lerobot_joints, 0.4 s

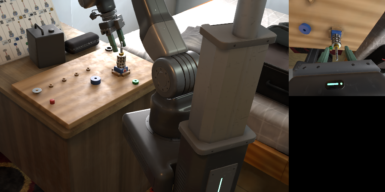R joints -11 53 74 -11 73 -23, 574 -3 144, -29 -24 -93, 63 -78 0, 51. Torso joints 453. Base. Camera -689 450 797, 75 -35 -55, -38 -92 6
{"j1.pos": -11.3, "j2.pos": 52.9, "j3.pos": 74.1, "j4.pos": -10.7, "j5.pos": 73.1, "j6.pos": -22.5, "grip.pos": 47, "t1.pos": 453.3, "forward.pos": 0.0, "left.pos": 0.0, "turn_left.pos": 0.0}

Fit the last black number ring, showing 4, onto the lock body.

{"j1.pos": -7.5, "j2.pos": 55.5, "j3.pos": 67.0, "j4.pos": -3.9, "j5.pos": 63.4, "j6.pos": -29.5, "grip.pos": 47, "t1.pos": 453.2, "forward.pos": 0.0, "left.pos": -0.1, "turn_left.pos": 0.0}
